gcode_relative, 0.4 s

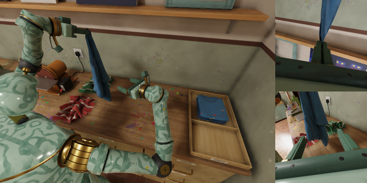R 473 -279 295, 40 89 -22, 91 -41 0, 81. L 531 -65 530, 86 -37 -36, 39 92 -1, 3. Base. Camera -17 -499 738, 70 22 -68, 29 -96 -1

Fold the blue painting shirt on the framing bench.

T1 G91 G1 X1.1 Y21.9 Z-9.1 A0.2 B0.0 C-2.5 S80.9
T2 G91 G1 X8.8 Y8.1 Z0.8 A-0.2 B-0.4 C12.8 S6.0
